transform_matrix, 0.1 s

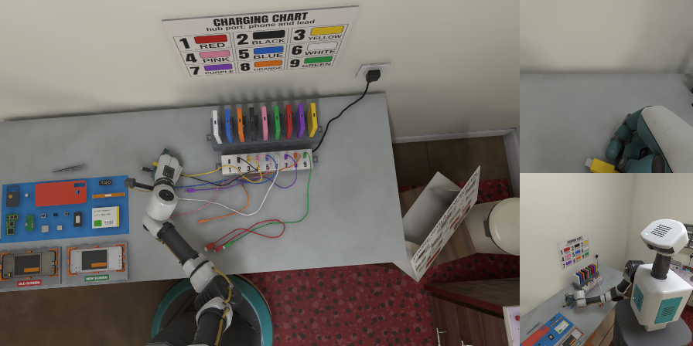R 508 -446 816, 48 12 -87, 29 -96 3, 8, tips 18 31 105, 18 64 108, 6 44 74, -10 40 66, -22 39 59. Base. Camera 84 -477 2091, 11 -12 -99, -77 -64 -1
matrix: 0.826 0.288 0.484 0.508 0.264 -0.957 0.119 -0.446 0.498 0.030 -0.867 0.816; gripper: 0.008; thumb: 0.018 0.031 0.105; index: 0.018 0.064 0.108; middle: 0.006 0.044 0.074; ring: -0.010 0.040 0.066; little: -0.022 0.039 0.059
base: 0.000 0.000 0.000

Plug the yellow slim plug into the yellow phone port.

matrix: 0.829 0.286 0.481 0.508 0.262 -0.958 0.117 -0.446 0.495 0.029 -0.869 0.813; gripper: 0.005; thumb: 0.018 0.035 0.106; index: 0.018 0.059 0.108; ring: -0.009 0.040 0.066
